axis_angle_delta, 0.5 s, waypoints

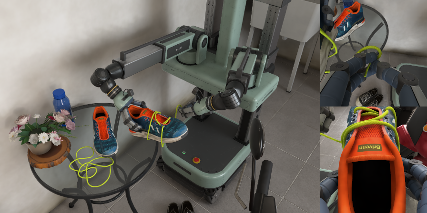R 659 45 909, -17 78 -60, 97 23 1, 74, tips 0 -48 145, 12 43 146, -12 42 147. L 498 124 905, 10 -79 -60, -99 -12 0, 0, tips 0 2 145, 12 -3 147, -12 -1 146. Camera 1319 698 1758, -58 -50 -64, -65 76 1

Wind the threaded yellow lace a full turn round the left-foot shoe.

right position: -7.1 0.8 -4.3; rotation: 0.01 -0.03 1.00 2.4; gripper: 5.8; thumb: 0.0 2.6 -0.4; index: 0.0 -2.2 -0.4; middle: 0.0 -2.2 -0.3
left position: 9.3 -1.2 5.2; rotation: 0.82 0.04 -0.58 12.2; thumb: 0.0 -2.2 -1.4; index: 0.0 1.8 -1.0; middle: 0.0 1.6 -0.8
